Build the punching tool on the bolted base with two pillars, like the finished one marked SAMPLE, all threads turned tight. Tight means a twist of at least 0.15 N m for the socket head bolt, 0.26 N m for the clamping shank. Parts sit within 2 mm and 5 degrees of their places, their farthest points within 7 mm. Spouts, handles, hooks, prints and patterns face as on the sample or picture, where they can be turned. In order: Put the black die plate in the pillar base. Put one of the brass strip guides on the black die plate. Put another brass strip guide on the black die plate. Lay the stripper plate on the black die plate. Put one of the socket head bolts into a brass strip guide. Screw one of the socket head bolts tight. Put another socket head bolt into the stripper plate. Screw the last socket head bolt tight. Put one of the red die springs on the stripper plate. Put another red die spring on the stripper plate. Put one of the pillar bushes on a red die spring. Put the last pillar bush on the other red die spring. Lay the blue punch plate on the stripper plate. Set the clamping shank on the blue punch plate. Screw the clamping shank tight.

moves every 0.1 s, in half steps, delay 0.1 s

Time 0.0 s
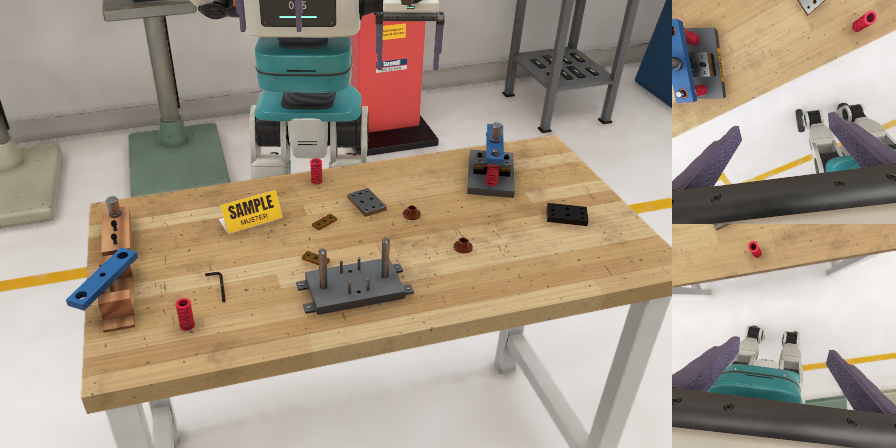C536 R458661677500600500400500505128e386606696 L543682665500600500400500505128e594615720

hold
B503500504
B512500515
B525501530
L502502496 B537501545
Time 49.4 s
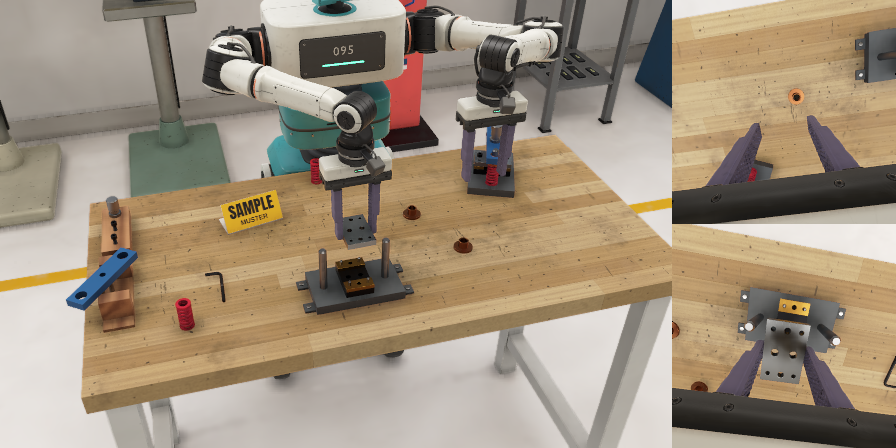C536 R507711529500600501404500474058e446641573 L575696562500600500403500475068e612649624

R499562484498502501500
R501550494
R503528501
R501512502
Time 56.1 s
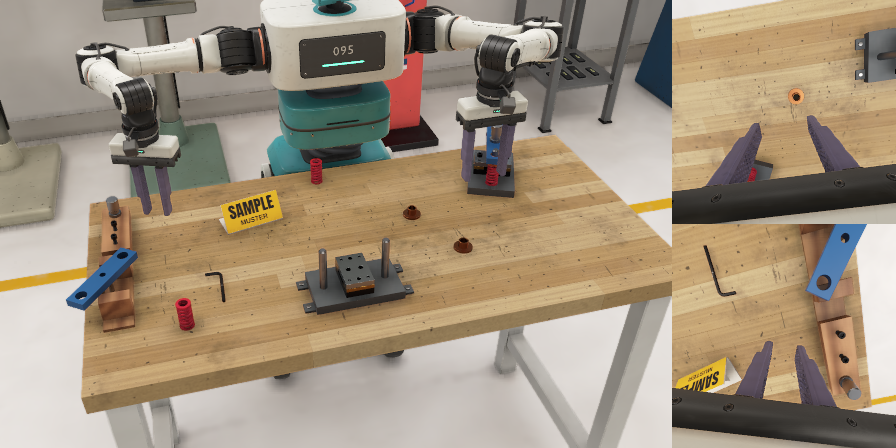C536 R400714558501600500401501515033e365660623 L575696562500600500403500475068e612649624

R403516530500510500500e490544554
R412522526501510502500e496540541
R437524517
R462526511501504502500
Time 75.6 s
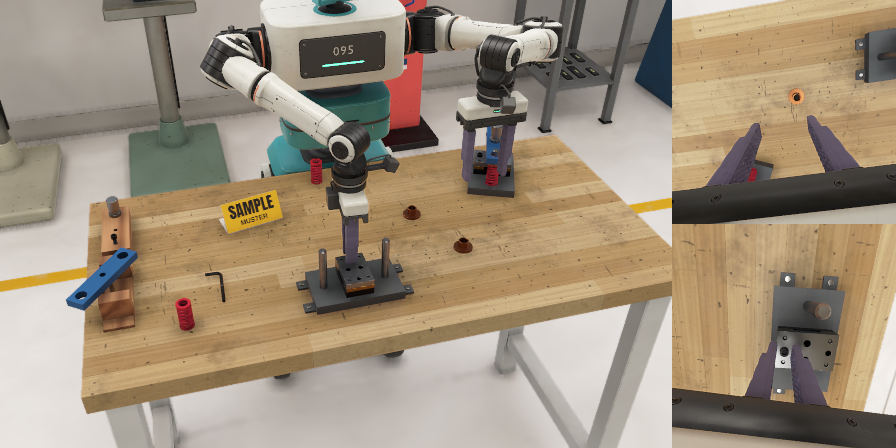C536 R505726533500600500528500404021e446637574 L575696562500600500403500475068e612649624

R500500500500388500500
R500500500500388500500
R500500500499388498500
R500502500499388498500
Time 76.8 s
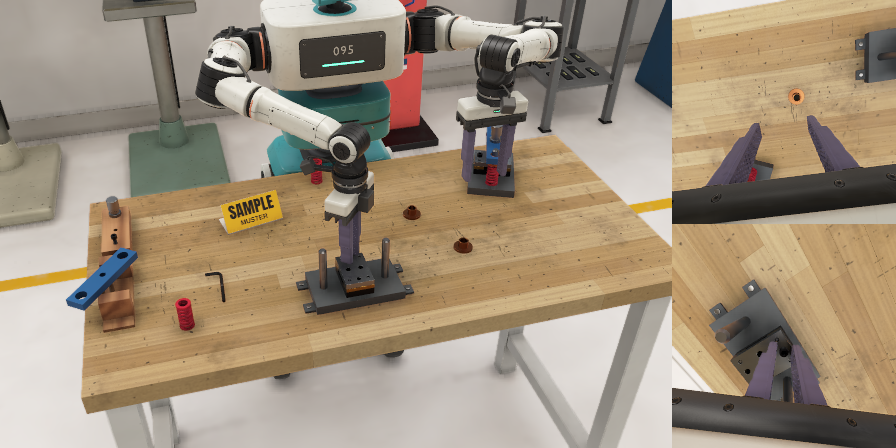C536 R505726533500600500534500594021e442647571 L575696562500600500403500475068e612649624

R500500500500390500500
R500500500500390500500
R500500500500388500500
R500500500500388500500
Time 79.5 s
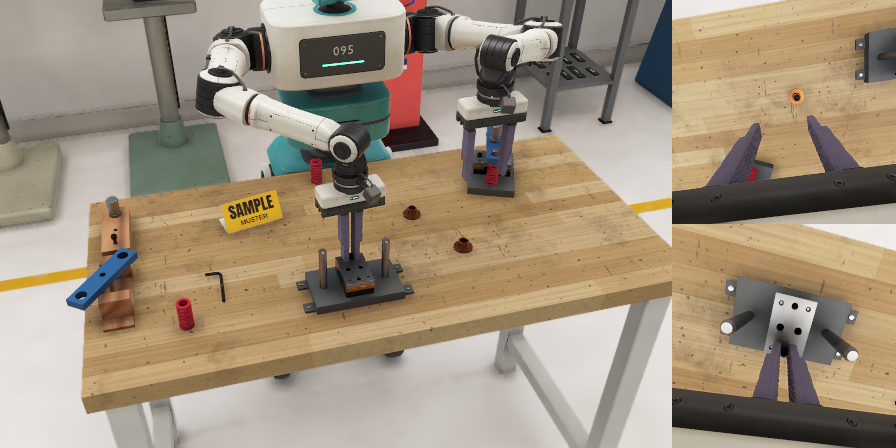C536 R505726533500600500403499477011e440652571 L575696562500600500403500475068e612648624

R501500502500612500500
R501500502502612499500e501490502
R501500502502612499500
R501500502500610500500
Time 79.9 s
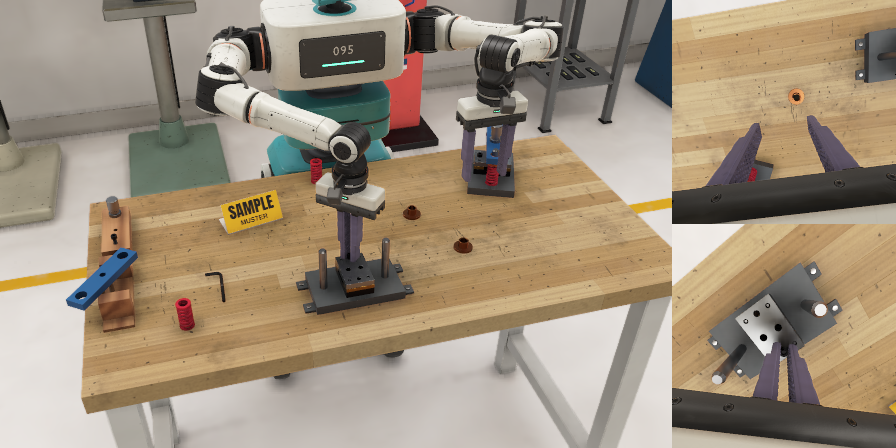C536 R505726533499600500418500557011e441650571 L575696562500600500403500475068e612648624

R501500502500610500500
R501500502500612500500
R500500500500612500500e502486503
R502500499500612500500
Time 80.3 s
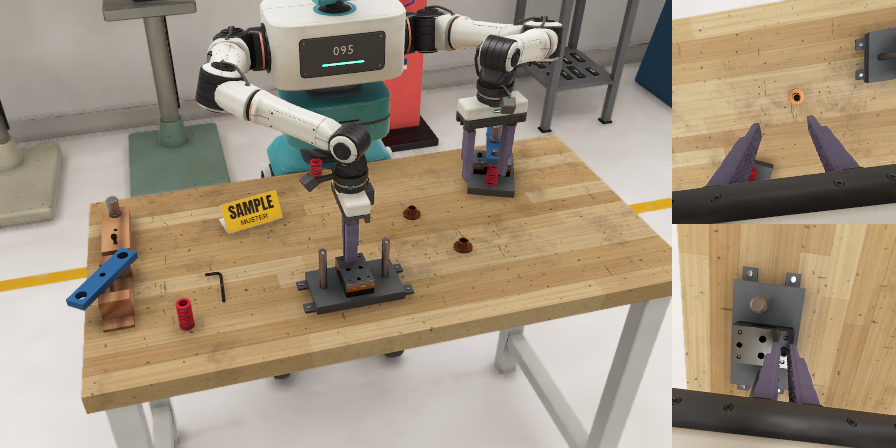C536 R505726533500600500487500599011e441648571 L575696562500600500403500475068e612648624

R502500499500612500500
R502500499500612500500
R500500500500612500500
R500500500500612500500
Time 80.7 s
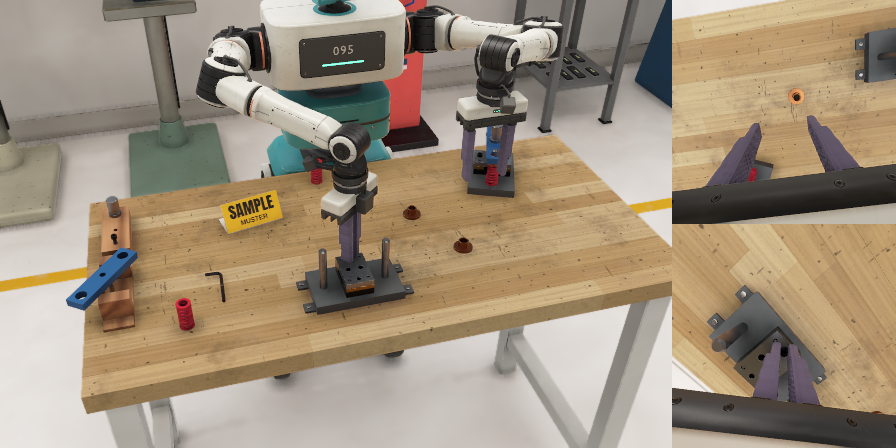C536 R505726533500600500565500576011e442646572 L575696562500600500403500475068e612648624

R500500500500610500500e505484504
R502500499500610500500
R502500499500612500500
R500500500500612500500
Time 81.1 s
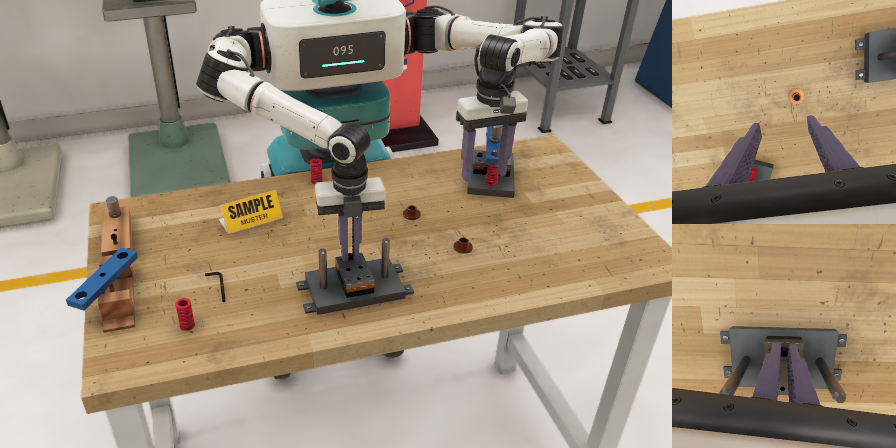C536 R505726533500600500600500503011e443643572 L575696562500600500403500475068e612649624

R500500500500612500500
R500500500500612500500e509480506
R500500500500612500500
R500500500500612500500
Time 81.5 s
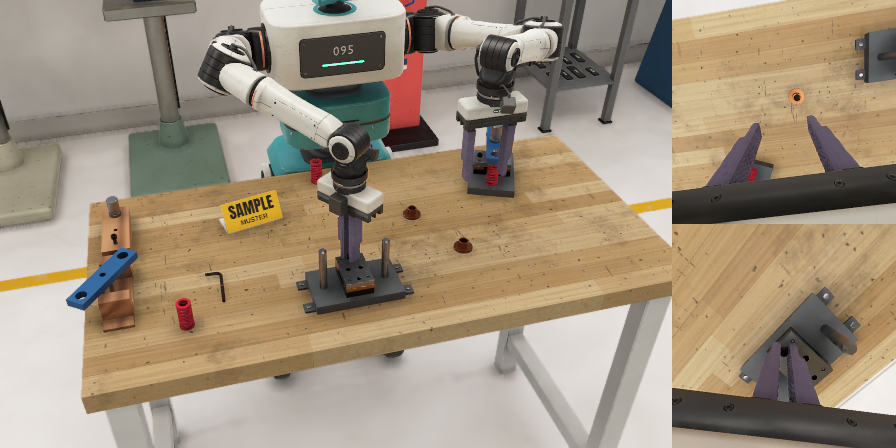C536 R505726533500600500569500427011e444640573 L575696562500600500403500475068e612648624

R500500500500610500500
R501500502500610500500
R501500502500604500510
R501500502500566500500
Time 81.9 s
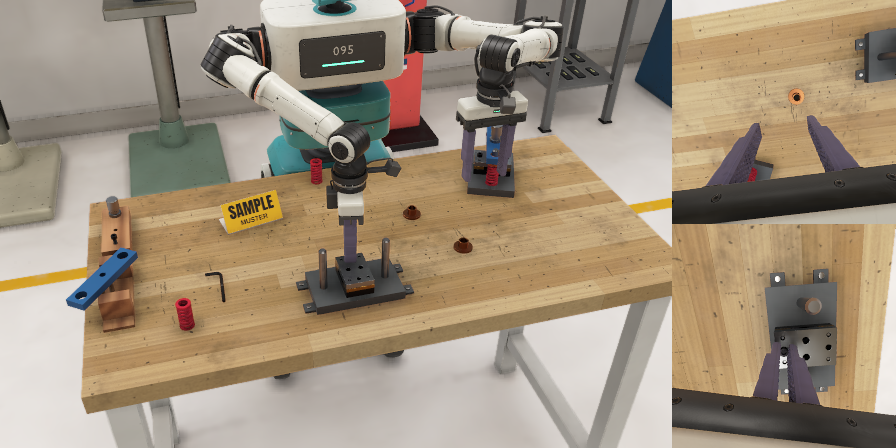C536 R505726533500600500493500400011e446637574 L575696562500600500403500475068e612648624

hold
hold
R500500500500500500500
hold
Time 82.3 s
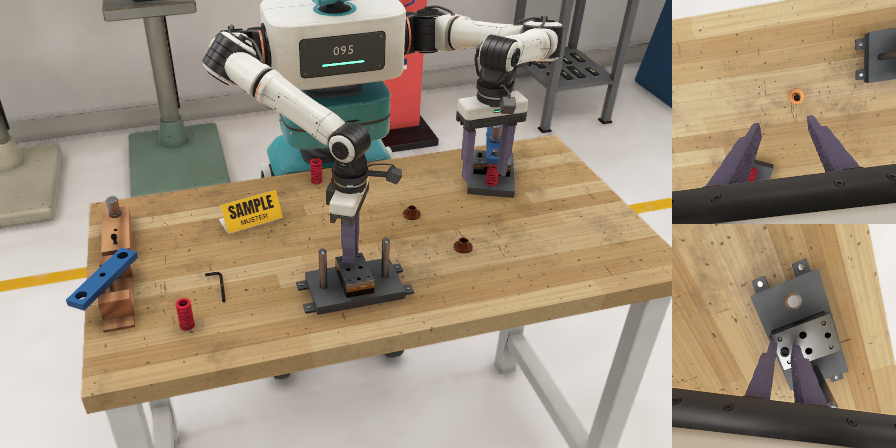C536 R505727533500600500474500404021e447635575 L575696562500600500403500475068e612648624

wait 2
R500500500500452500500
R500500500500406500500
R499500498500390500500
R499500498500390500500
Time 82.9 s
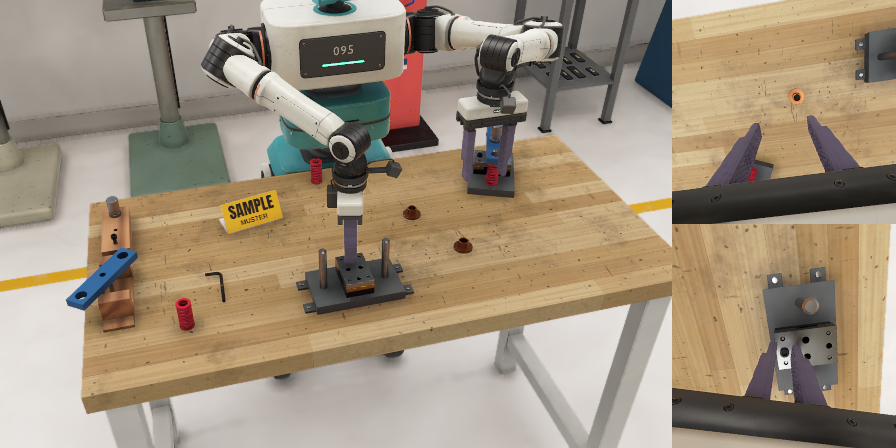C536 R505727533500600500508500400021e446637574 L575696562500600500403500475068e612648624

R500500500500388500500
R500500500498388501500e496508498
R500500500498390501500
R500498500500388500500
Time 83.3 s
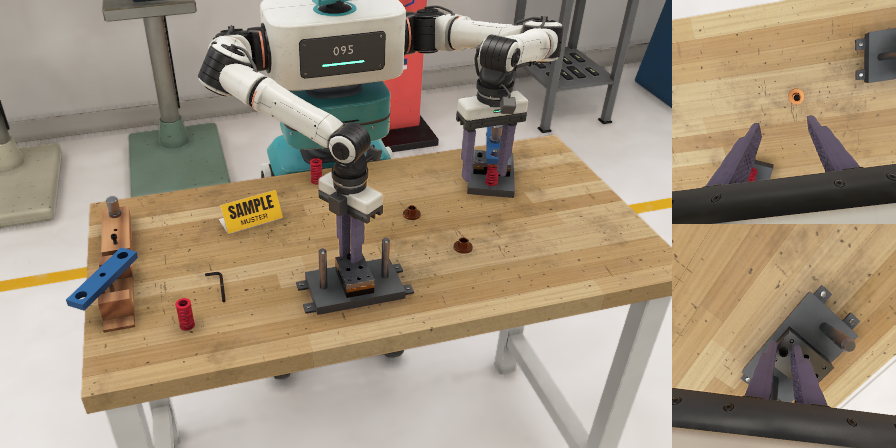C536 R505726533500600500579500439021e444640573 L575696562500600500403500475068e612649624

R500500500500388500500
R499500498500388500500
R500500500500388500500
R500500500500390500500
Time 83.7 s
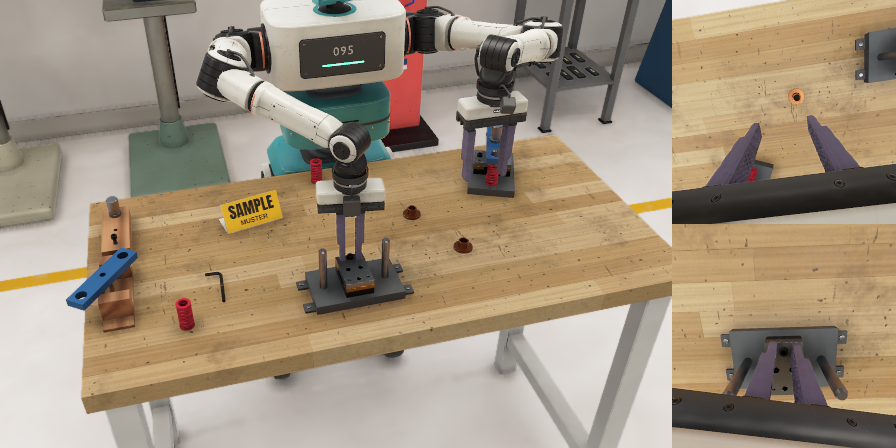C536 R505726533500600500598500518021e443643572 L575696562500600500403500475068e612649624

R500500500500390500500
R500500500500388500500e496508498
R500498500500388500500
R500500500500388500500
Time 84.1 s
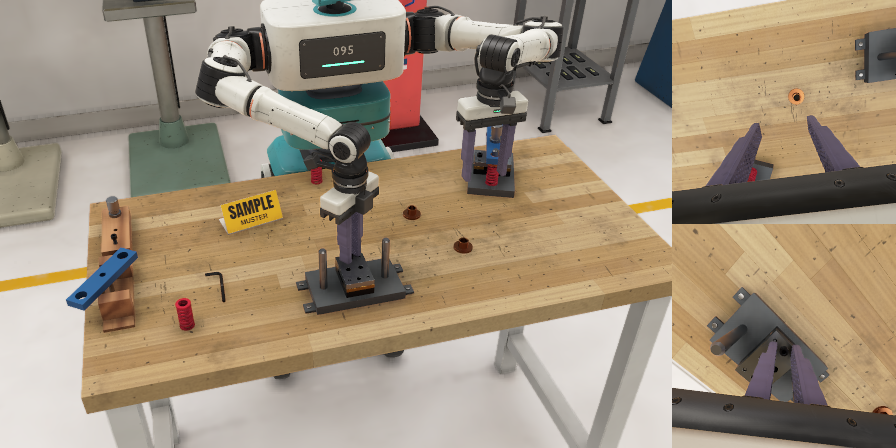C536 R505726533500600500562500579021e442646572 L575696562500600500403500475068e612648624

R500500500500388500500
R500500500500388500500
R500500500500390500500
R500500500500390500500e502502499
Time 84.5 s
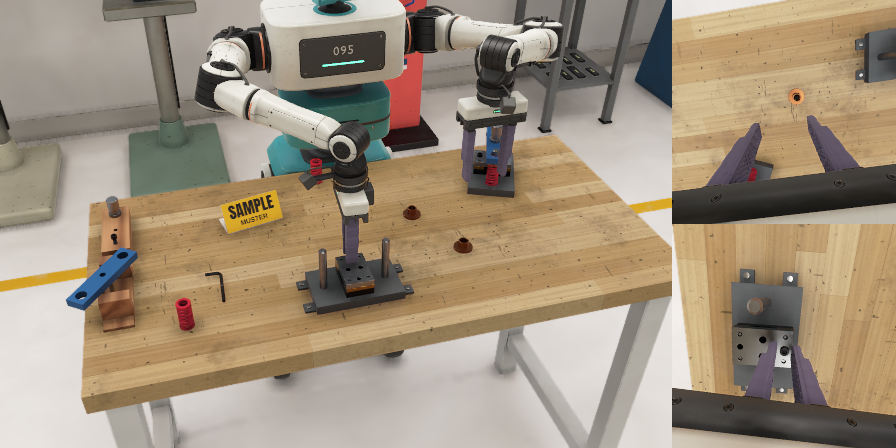C536 R505726533500600500472500596021e441649571 L575696562500600500403500475068e612648624

R500500500500388500500
R500498500500388500500
R500500500500388500500
R500500500500388500500
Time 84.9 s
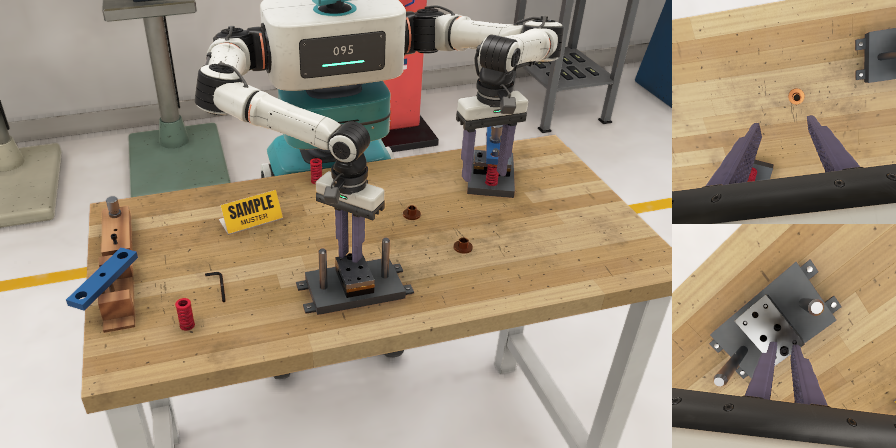C536 R505726533500600500410500544021e440650571 L575696562500600500403500475068e612648624

R500500500500388500500
R500500500500390500500
R500500500498390501500
R500500500498396501500
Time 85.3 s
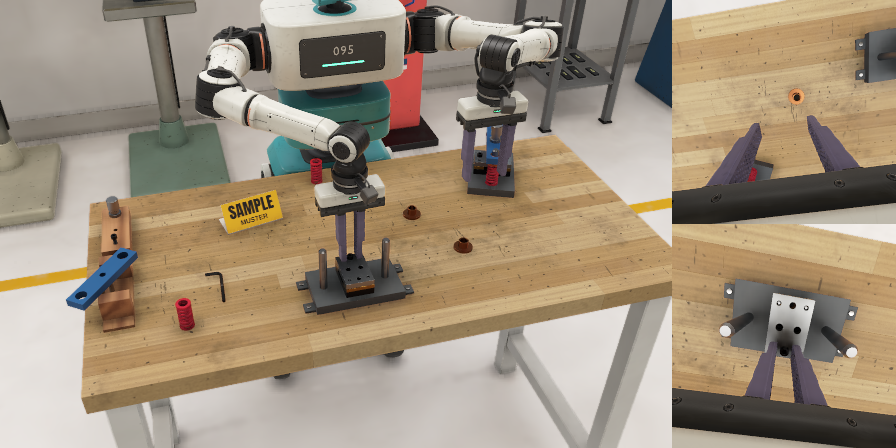C536 R505726533500600500407500463021e440652570 L575696562500600500403500475068e612648624

R500500500500434500500
R500500500500476500500
hold
R500500500500500500479
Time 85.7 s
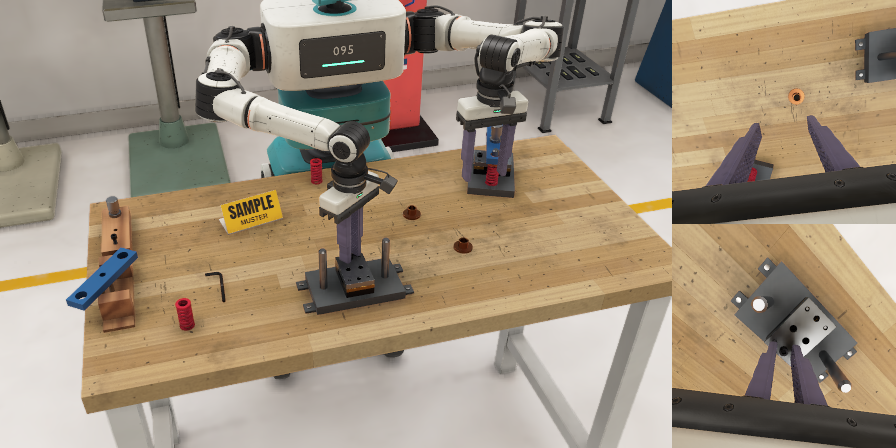C536 R505726533500600500437500423021e440653570 L575696562500600500403500475068e612648624

hold
hold
hold
hold
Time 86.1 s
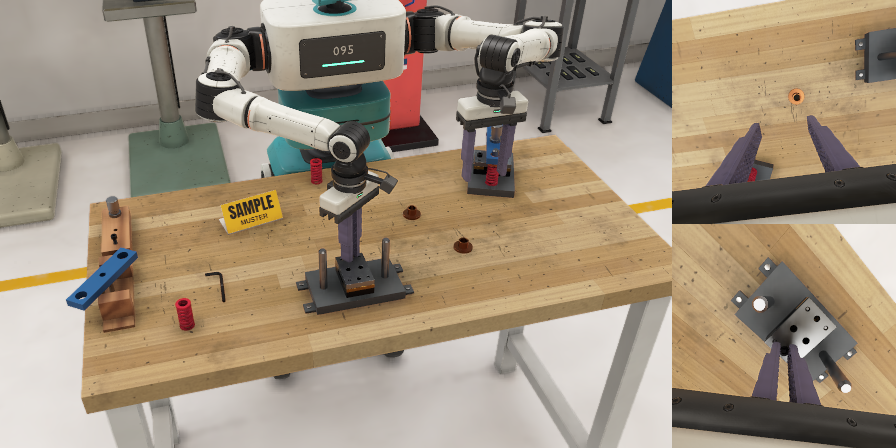C536 R505726533500600500437500423012e440653570 L575696562500600500403500475068e612648624

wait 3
R500500500500546500500e503490501
R500500500500592500500
R500500500500608500500
R500500500500608500500
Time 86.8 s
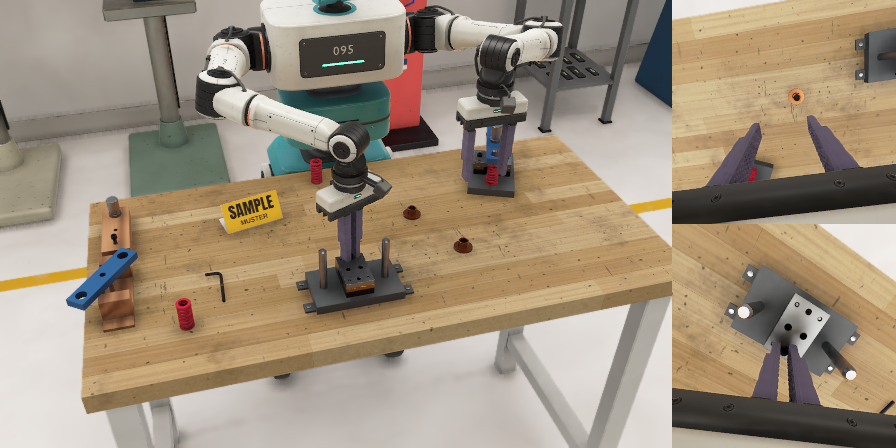C536 R505726533500600500415500448012e440652570 L575696562500600500403500475068e612648624

R500500500500610500500
R500500500500610500500
R500500500500610500500e506488501
R500500500502610499500
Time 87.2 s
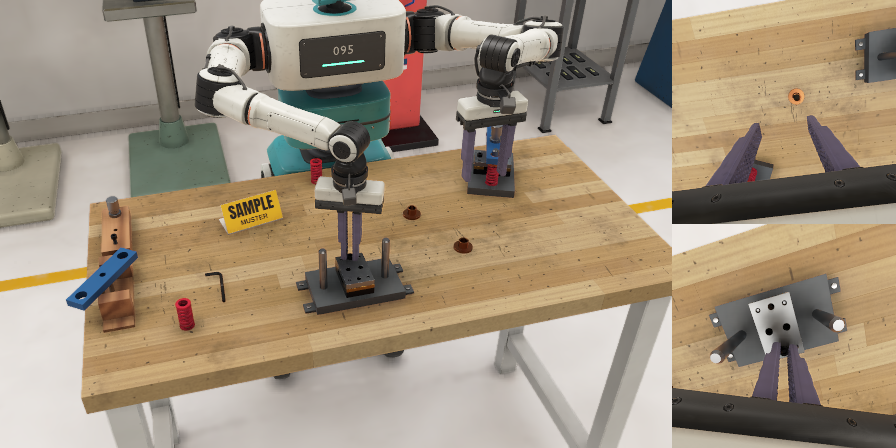C536 R505726533500600500404500527012e440651571 L575696562500600500403500475068e612648624

R500500500502610499500
R500500500500610500500
R500500500500610500500
R500500500500610500500
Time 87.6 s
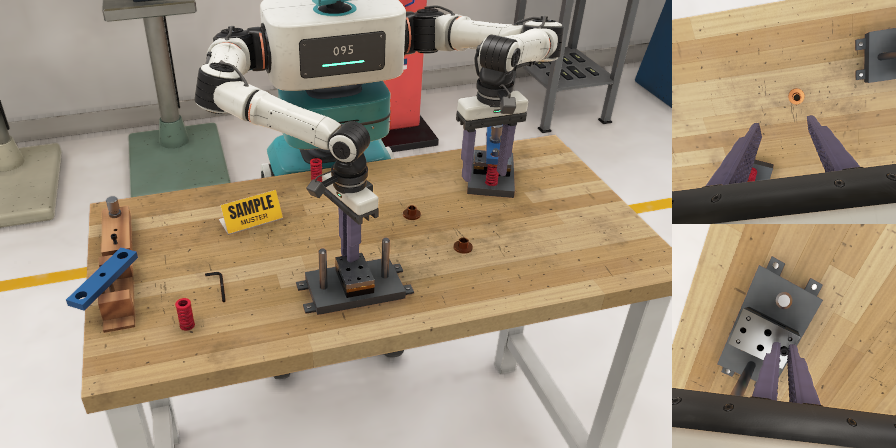C536 R505726533500600500454500589012e441649571 L575696562500600500403500475068e612649624

R500500500500610500500e504488502
R500500500500608500500
R500500500500608500500
R502500499500610500500
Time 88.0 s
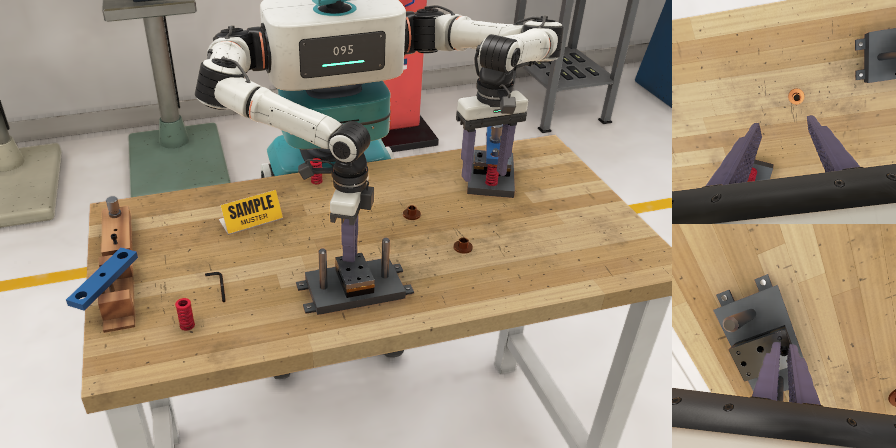C536 R505726533500600500534500594012e441647571 L575696562500600500403500475068e612648624

R502500499500610500500e508484505
R500500500500610500500
R500500500500610500500
R500500500500610500500
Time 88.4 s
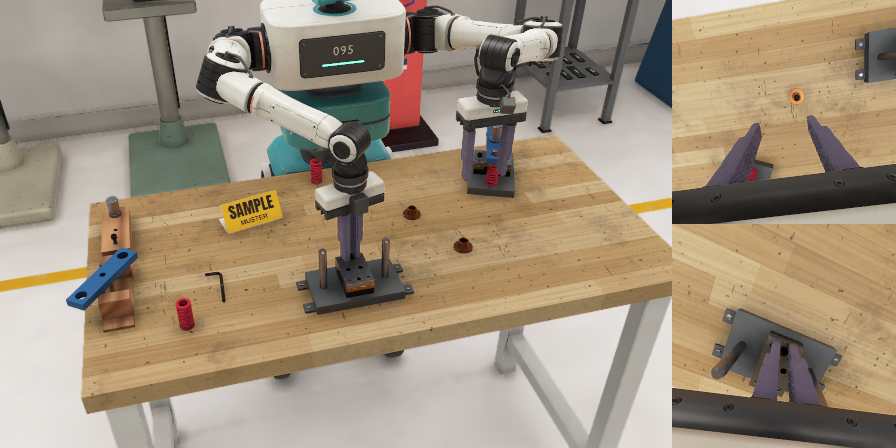C536 R505726533500600500592500539012e443644572 L575696562500600500403500475068e612649624

R500500500500610500500
R500500500500610500500
R500500500500608500500e506484506
R500500500500610500500
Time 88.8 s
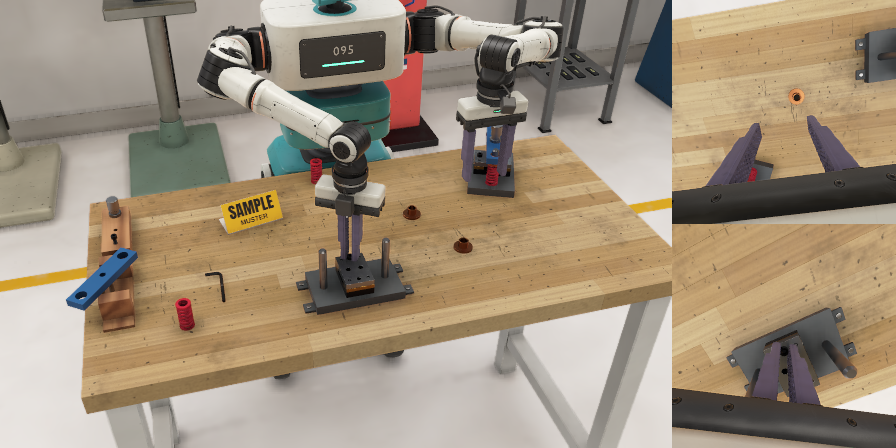C536 R505726533500600500591500459012e444642573 L575696562500600500403500475068e612648624

R500500500500612500500
R500500500500612500500
R500500500500612500500
R500500500500606500500e513480508
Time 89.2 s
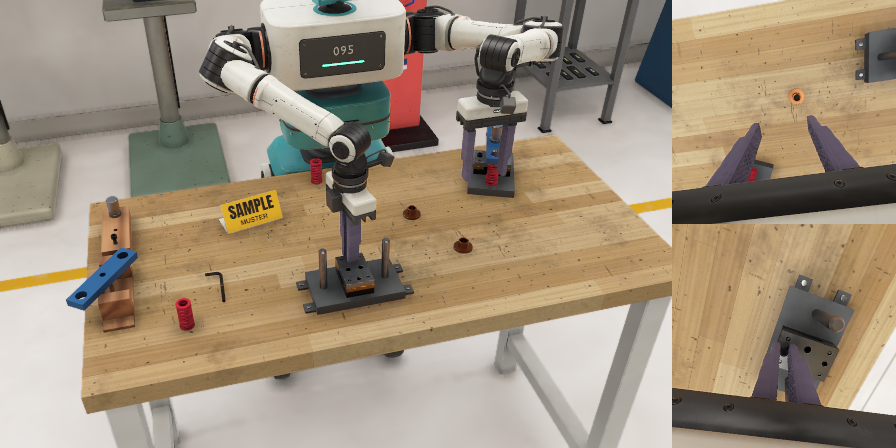C536 R505726533500600500533500406012e445638574 L575696562500600500403500475068e612648624

R500500500500566500500
R500500500500526500500
hold
hold
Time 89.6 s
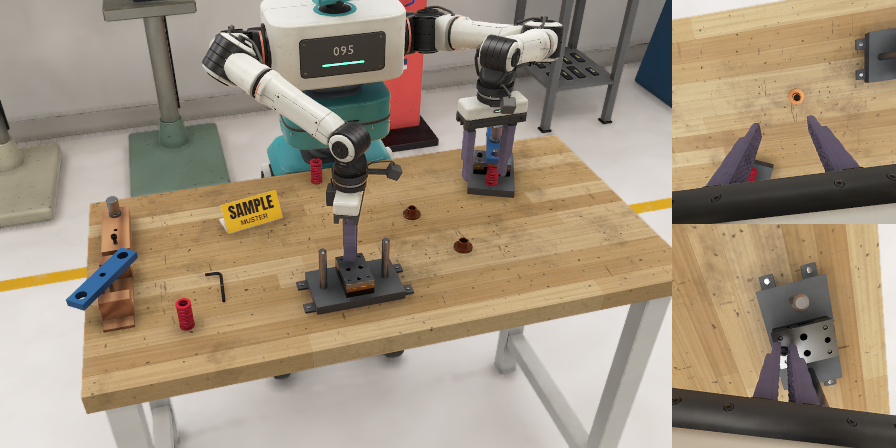C536 R505726533500600500485500401010e447636575 L575696562500600500403500475068e612649624

R500500500500504500510
hold
R500500500500502500500
hold
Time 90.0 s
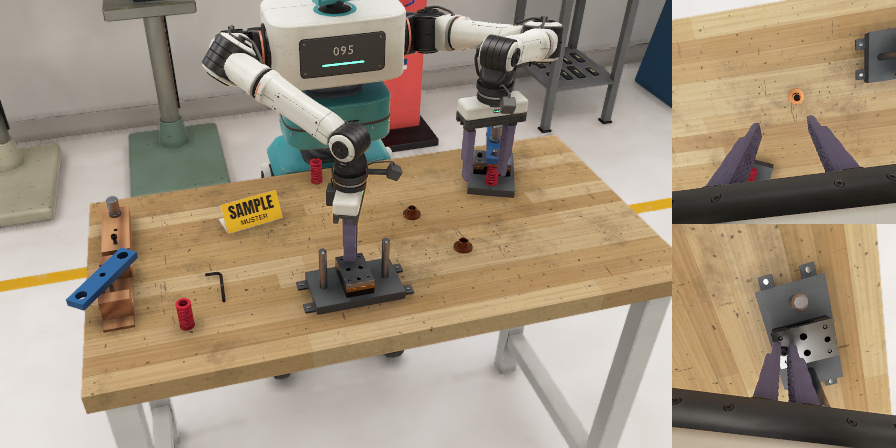C536 R505726533500600500484500401012e447636575 L575696562500600500403500475068e612649624

hold
hold
R500498500
R498492501
R494480502500498500500
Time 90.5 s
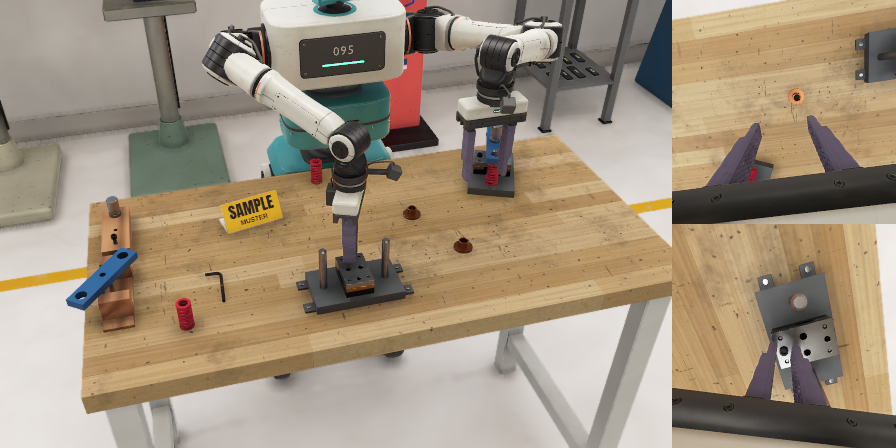C536 R505726533500600500484500401020e447636575 L575696562500600500403500475068e612649624

R485468503500496500500
R464458504498490501500
R442456509498482501513
R419464512497476502500
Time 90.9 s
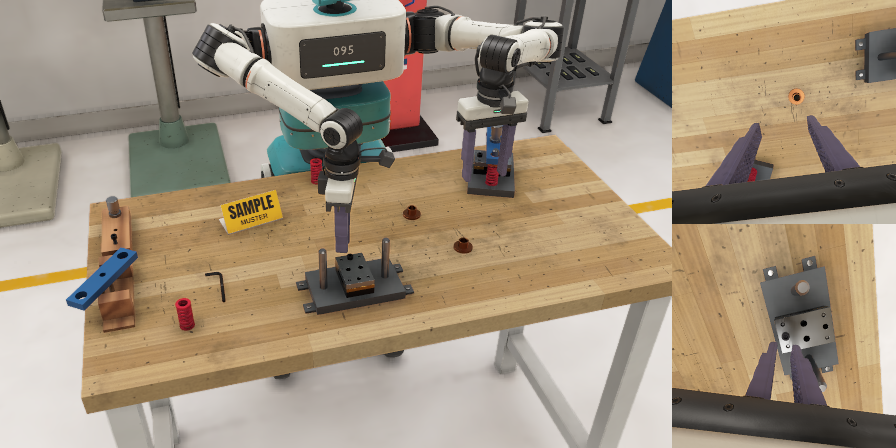C536 R499718533500600499489499401020e442631576 L575696562500600500403500475068e612649624

R403478516497472502500
R394490517498470504500e396492520
R389498517498470504500e393508522
R389502517498468504500e390522526
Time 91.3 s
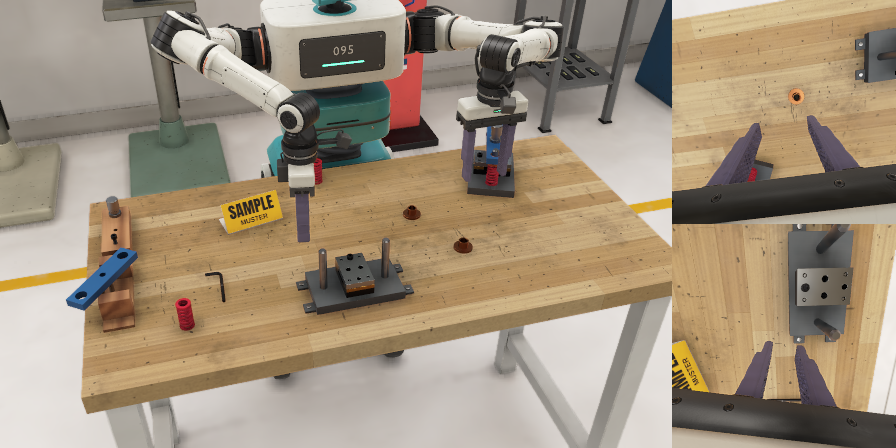C536 R478714537499600496511496401033e422626580 L575696562500600500403500475068e612648624

R388502518497468507500e395530533
R389502517497468507500e398538538
R389502517497468507500e401544546
R388502518497468507500e409538555
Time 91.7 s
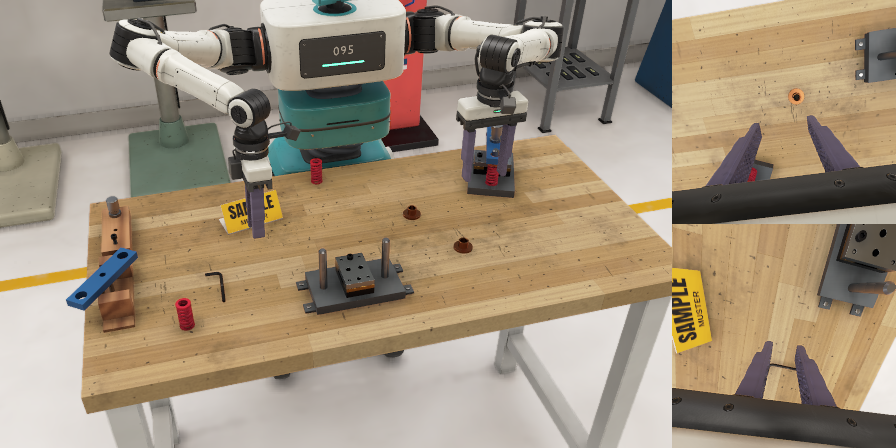C536 R454714541497600493535494406033e398633588 L575696562500600500403500475068e612649624

R389502517497468507500e415546560
R389502517499468506500e421550566
R388504518499470506500e430550569
R388502518497470507500
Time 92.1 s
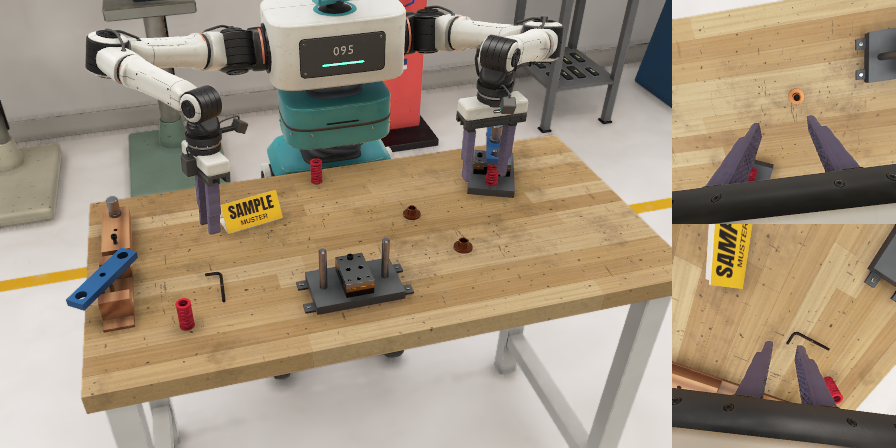C536 R429715545496599489556494418033e379643601 L575696562500600500403500475068e612649624

R389502517498468508500
R389502517498468508500
R389504517498468508500
R389504517498468508500
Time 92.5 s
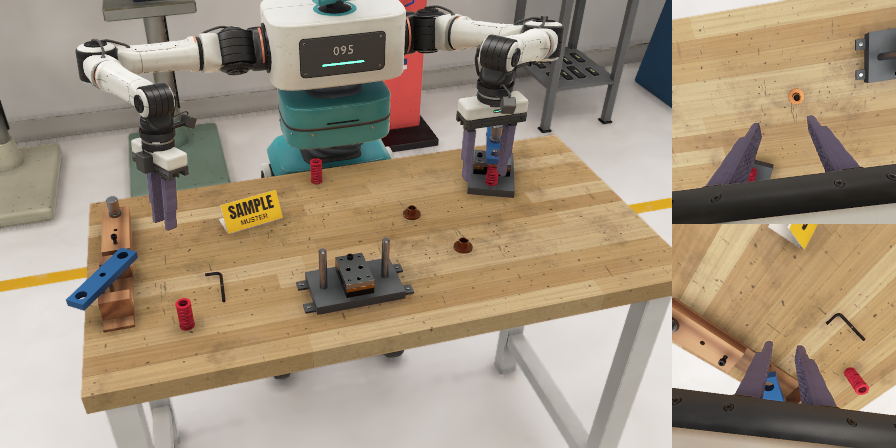C536 R405715549494599486574495433033e367655617 L575696562500600500403500475068e612648624

R392504518498470508500
R403510516498474508500
R418516513498476508500e494542542
R443520508499482506500
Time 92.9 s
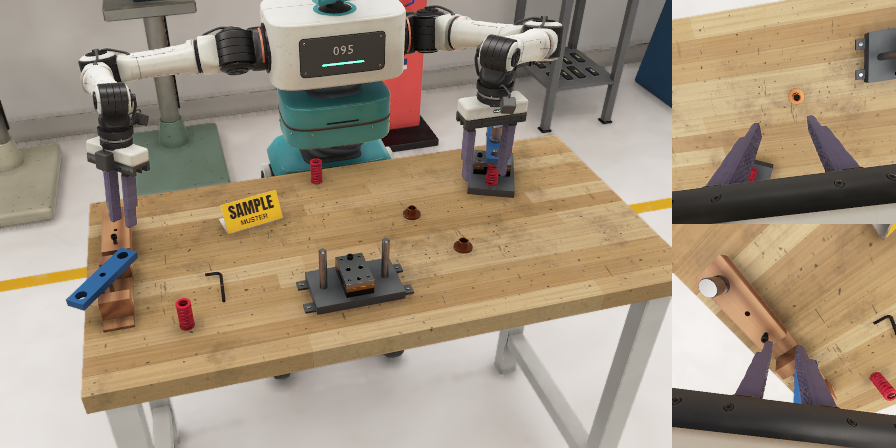C536 R383717552493598483587498451033e363666631 L575696562500600500403500475068e612648624

R466520503499490503500
R484514501499496503500
R494506502
hold
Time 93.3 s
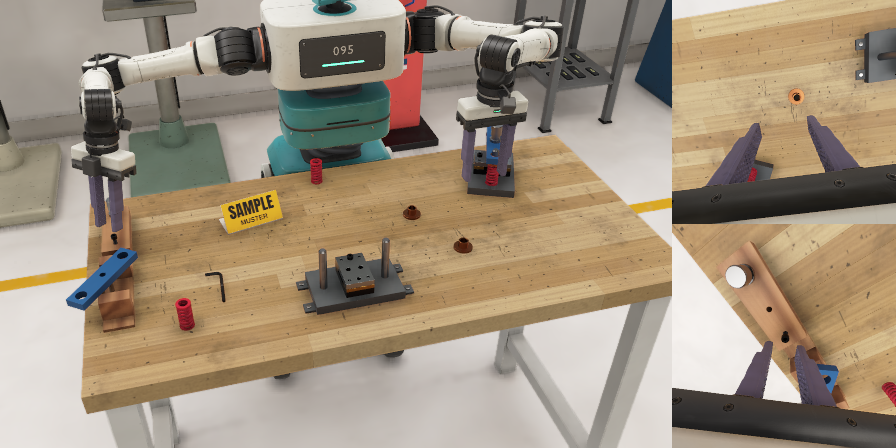C536 R376721553492598482590500457033e362671636 L575696562500600500403500475068e612648624

R500502500
hold
hold
R503508501
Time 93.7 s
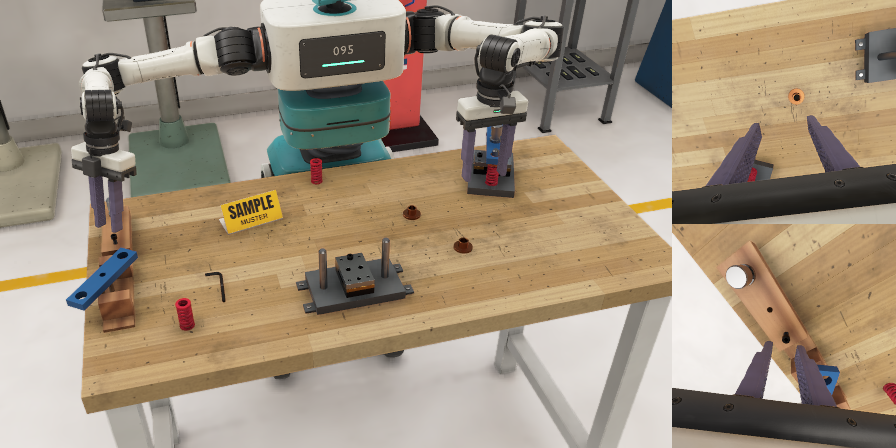C536 R376721553492598482590500457033e362671636 L575696562500600500403500475068e612648624

R504518502
R503526501
R503530501
R502526499
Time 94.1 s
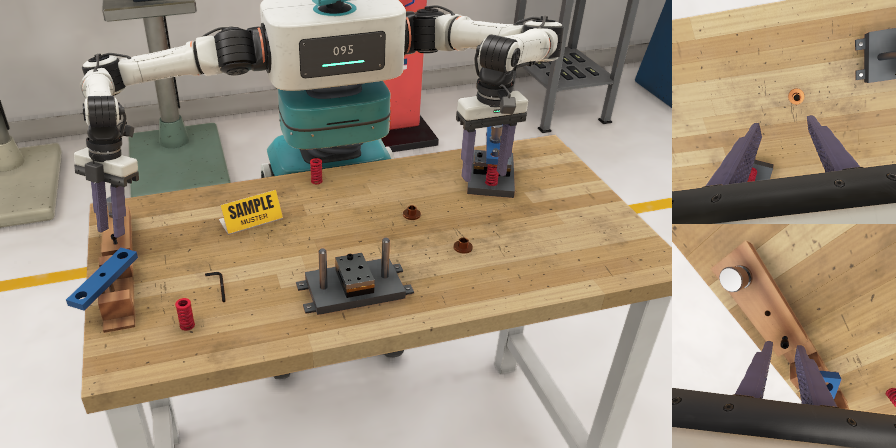C536 R377725553492598482590500457033e362672637 L575696562500600500403500475068e612648624

R500516500501500502500
R500506500
R500502500
hold
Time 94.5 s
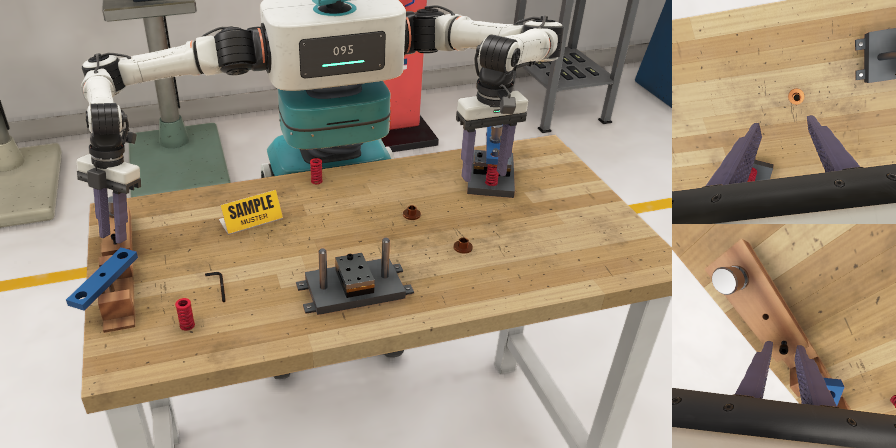C536 R377728553491598482590501457033e362671637 L575696562500600500403500475068e612648624

hold
R498500501499500498467
hold
hold
hold
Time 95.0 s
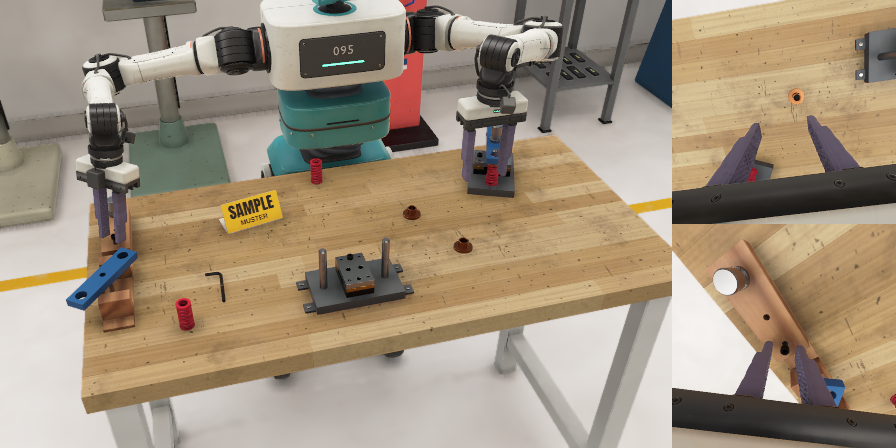C536 R377728554492598482590500457032e362672638 L575696562500600500403500475068e612648624

hold
hold
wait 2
R500496500500500500504
R500490500
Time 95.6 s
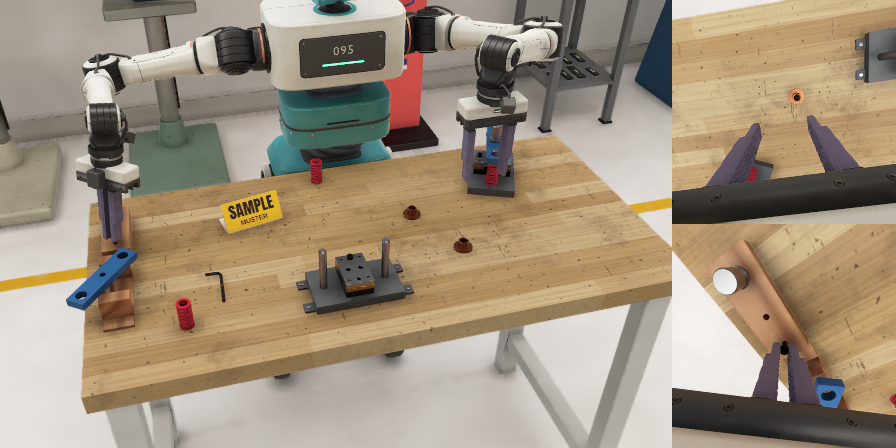C536 R377728554492598482590500457012e362672638 L575696562500600500403500475068e612648624

R501474502
R503454501
R506432498502498499500e503494479
R514420496503494501500
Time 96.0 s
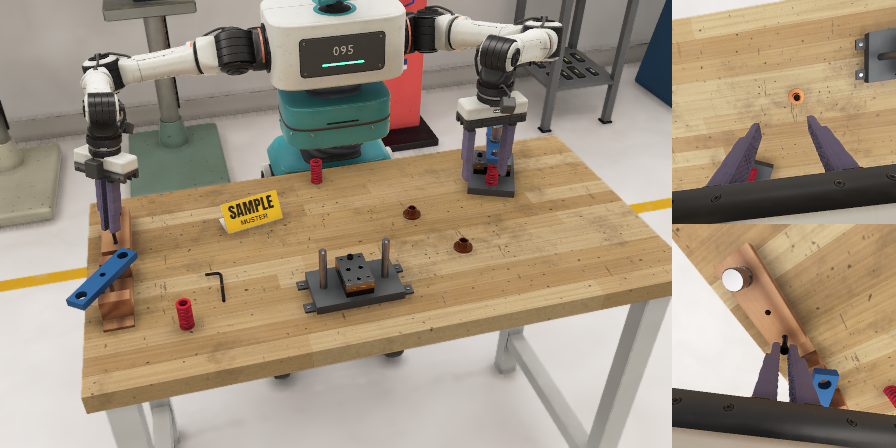C536 R377721554492598482590500457012e362671637 L575696562500600500403500475068e612648624

R534426490503488501500
R557444485503482501500
R580464476503476501500
R598480472504470499500
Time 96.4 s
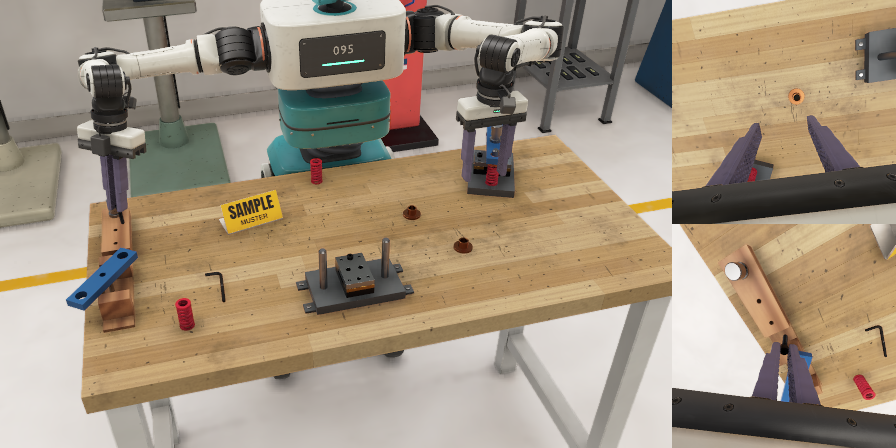C536 R384707552493598483594501465012e363665630 L575696562500600500403500475068e612648624

R607488471503466498500
R609490470502464499500
R609490470502464499500
R611490468502464496500
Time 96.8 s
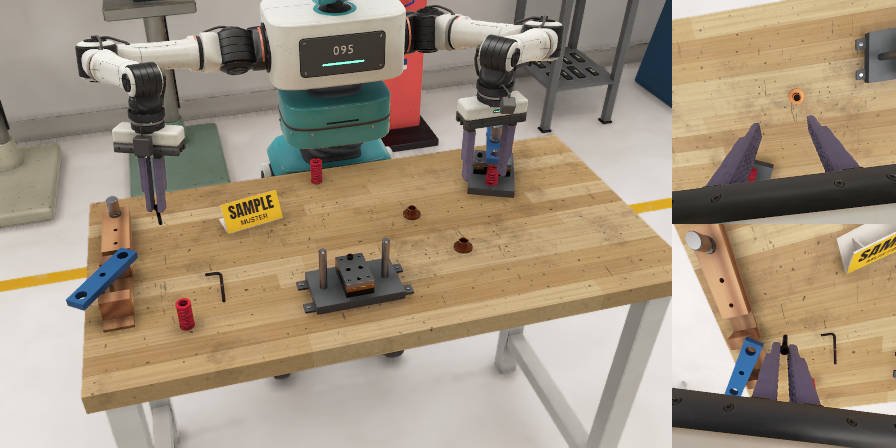C536 R409704544497599484600502492012e367653617 L575696562500600500403500475068e612648624

R611490468502464496500e546450442
R609490470501466497500
R609488470499466498500
R611490468499464498500
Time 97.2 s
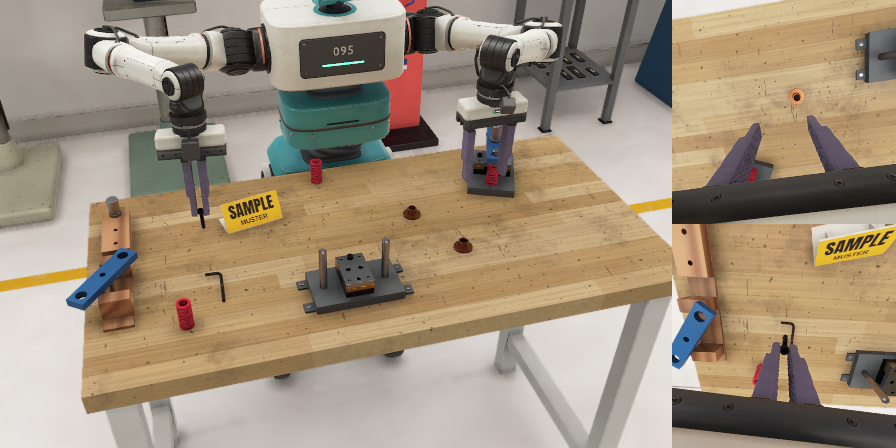C536 R433701538502599486598501518012e378642603 L575696562500600500403500475068e612649624

R608490468501464497500
R609490470501466497500
R609490470498466497500e575480451
R609490470498464497500e579482456
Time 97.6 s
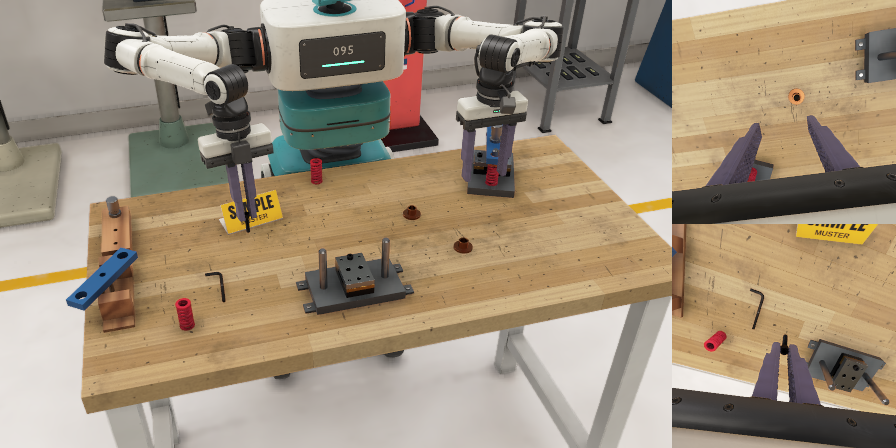C536 R457699531506599488590500544012e394636590 L575696562500600500403500475068e612649624

R609490470498464497500e584486460
R609490470496466498500e586496463
R606494469496466498500e588504467
R605500470496466498500
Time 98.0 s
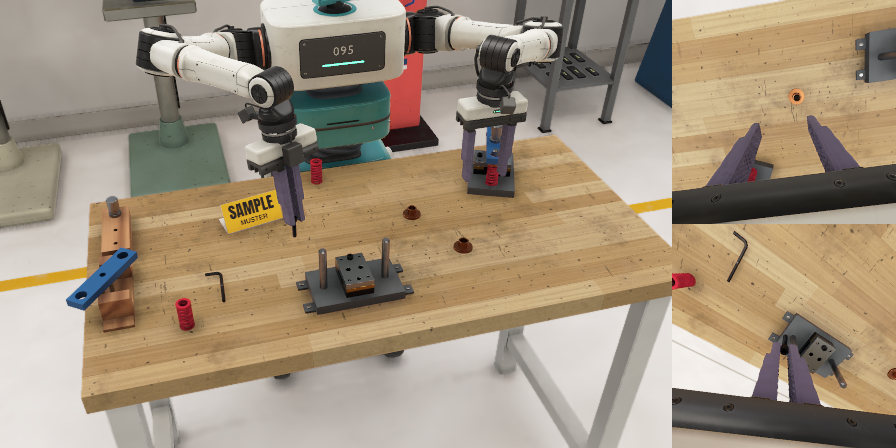C536 R481697524511599489575499566012e412633580 L575696562500600500403500475068e612649624

R600516471495468496500
R592534473495472496500
R576552477496476498500
R557564482496480498500
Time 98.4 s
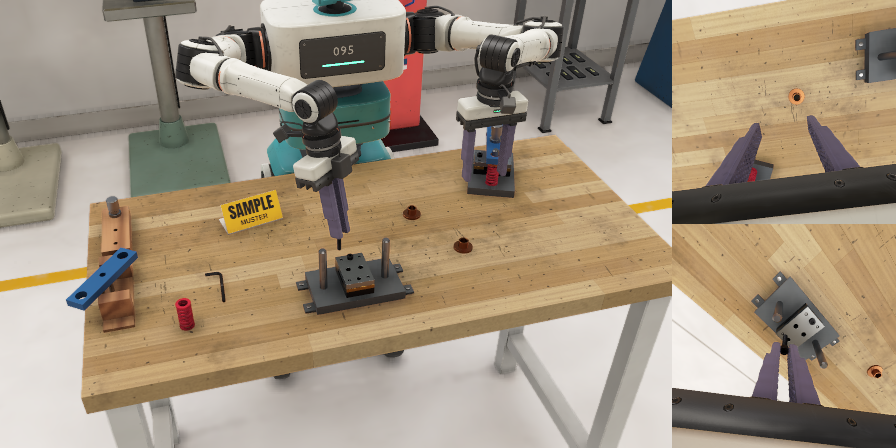C536 R502702519515598490558499582012e432637574 L575696562500600500403500475068e612649624

R537562488498488497500
R522550493499494498500
R509530496
R502514499
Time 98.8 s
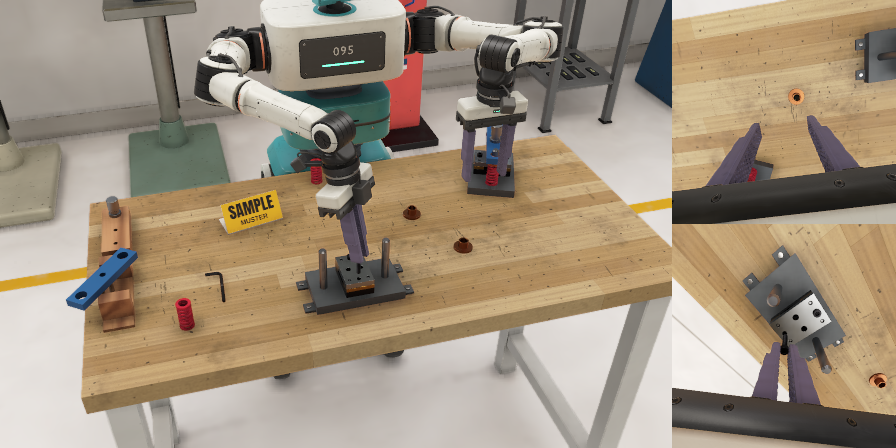C536 R510715516517598491551499586012e441645572 L575696562500600500403500475068e612649624

hold
hold
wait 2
R499500498
R499502498
